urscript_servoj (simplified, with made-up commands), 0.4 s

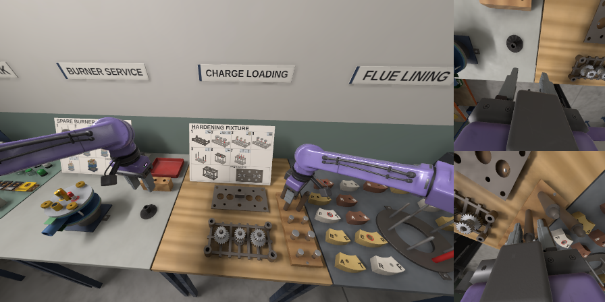R joints 122 46 51 104 -47 -85 26, 503 -226 965, 0 0 -100, 71 -70 0, 33. L joints 159 57 27 114 -32 -96 58, 441 309 1067, 0 0 -100, -12 -99 0, 47. Torso joints 755. Base. Camera 136 5 1482, 77 5 -63, 7 -100 0
right: servoj([2.1373, 0.8070, 0.8840, 1.8127, -0.8160, -1.4836, 0.4580])
right: rq_move(165)
left: servoj([2.7740, 0.9977, 0.4777, 1.9966, -0.5599, -1.6721, 1.0040])
left: rq_move(128)
set_torso([0.755])
set_base([0.000, 0.000, 0.0000])

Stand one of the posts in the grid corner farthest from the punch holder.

right: servoj([2.1327, 0.8062, 0.8818, 1.8129, -0.8229, -1.4753, 0.4565])
right: rq_move(255)
set_base([0.000, 0.000, 0.0005])
